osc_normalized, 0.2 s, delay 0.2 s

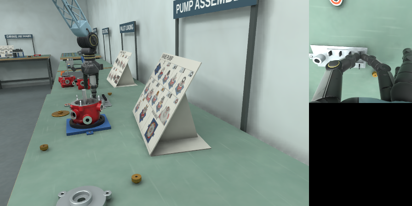R 649 201 45, 1 1 -100, 9 100 1, 1, tips 0 -14 176, 30 119 161, 0 11 178, -30 119 161. Base. Camera 437 -1064 338, 40 87 -28, 90 -42 -2

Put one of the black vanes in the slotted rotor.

[-0.001, 0.012, -0.018, 0.000, 0.000, 0.000, 1.00, 0.000, 0.000, 0.000, 0.000, 0.000, 0.000, 0.000, 0.000, 0.000, 0.000, 0.000, 0.000, 0.000, 0.000, 0.000]
